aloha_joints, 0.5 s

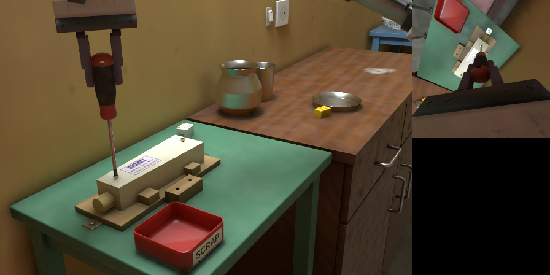R joints 3 115 -93 66 -66 98 106, 751 324 1008, 0 0 -100, 67 74 0, 31. Torso joints 535. Base. Camera 243 770 1179, 54 -75 -39, -82 -57 -3
[0.050, 2.010, -1.614, 1.153, -1.151, 1.710, 1.856, 0.28, 0.535, 0.000, 0.000, 0.000]

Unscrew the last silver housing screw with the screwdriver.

[0.030, 1.937, -1.529, 1.131, -1.254, 1.765, 0.922, 0.19, 0.536, 0.000, 0.000, 0.000]
